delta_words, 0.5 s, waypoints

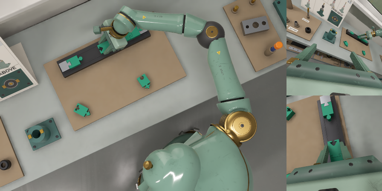R -170 1312 350, -49 84 -24, -45 0 89, 36. L -319 1131 -217, -27 55 79, 83 -27 48, 110. Base. Camera 1363, -1 99 12, 100 1 0

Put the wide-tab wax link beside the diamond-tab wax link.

R down 2 ccw 1 open 16 L down 1 away 1 tipaway 0 B500500500
